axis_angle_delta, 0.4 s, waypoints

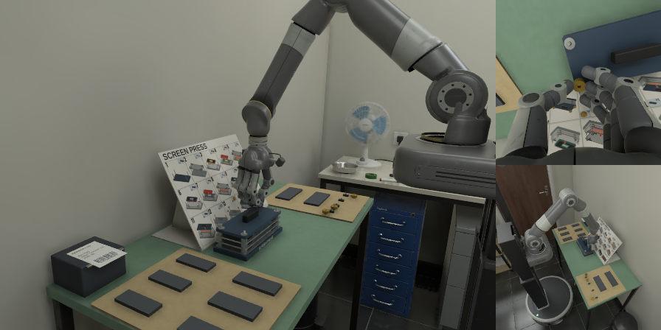R 571 2 99, 0 0 -100, 30 95 0, 19, tips 0 -20 175, 30 14 176, 0 22 178, -30 14 176. Base. Camera 88 968 481, 46 -85 -24, -88 -48 2

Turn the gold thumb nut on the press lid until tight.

position: 0.0 0.2 0.0; rotation: 0.00 0.00 -1.00 53.7; gripper: 0.4; thumb: 0.0 0.6 -0.2; index: 0.0 0.2 0.0; middle: 0.0 -0.6 -0.2; ring: 0.0 0.2 0.0
base: 0.0 0.0 0.0
